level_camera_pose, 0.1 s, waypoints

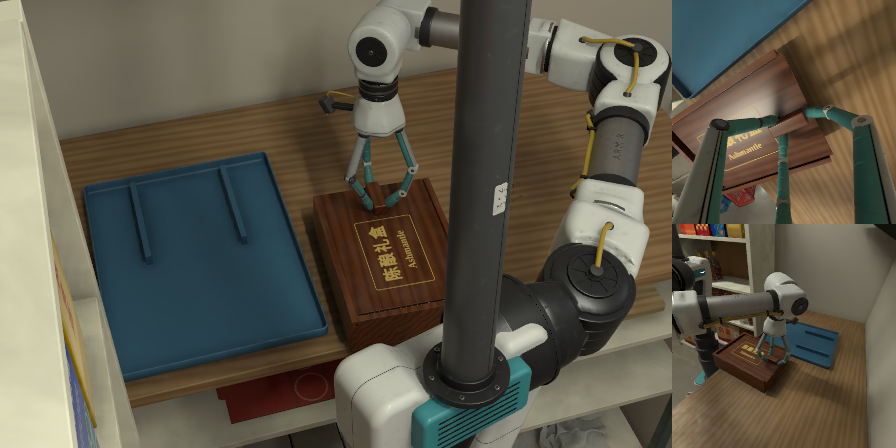R 72 1136 1129, 2 99 -13, 72 7 69, 37, tips 0 -17 199, 36 20 199, -15 7 199. Base. Camera 1223, 0 73 69, 100 0 0
R518784532502599487572507569037t500500500i500500500m500500500 B500500500

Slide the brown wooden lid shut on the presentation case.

R518784532502599486572508569023t499521493i489490498m521477488
